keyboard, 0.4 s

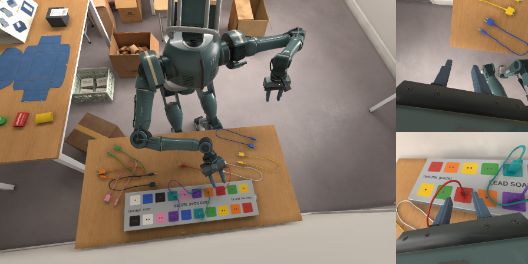R 141 955 156, 34 62 -70, -89 -2 -45, 42. L 414 806 552, 17 96 -23, -98 17 0, 42. Base. Camera 1045, 4 91 41, 100 -4 0

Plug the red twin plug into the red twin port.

R> a43 r41 w43 i2 q2 j6 L> a74 f20 s49 i1 q12 j7
